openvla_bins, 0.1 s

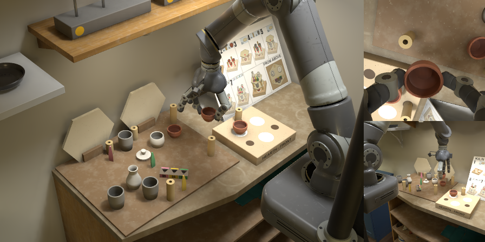R 92 -32 1702, 0 80 60, -84 -33 44, 45, tips 0 -37 175, 30 95 176, 0 32 178, -30 94 176. Base. Camera 1163, 1 -80 -60

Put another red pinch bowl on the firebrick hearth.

144 121 134 128 133 131 52 128 128 128 128 128 128 128 128 128 128 128 128 128 128 128
